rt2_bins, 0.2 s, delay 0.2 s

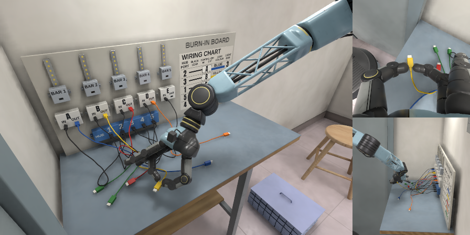R 503 356 73, -36 62 -70, 78 61 14, 8, tips 0 -18 158, 30 112 168, 0 13 160, -30 112 167. Camera 147 393 505, 83 -22 -51, -27 -96 -3

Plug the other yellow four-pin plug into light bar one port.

0 130 132 140 129 128 108 255 128 129 127 128 128 128 128 127 127 128 130 128
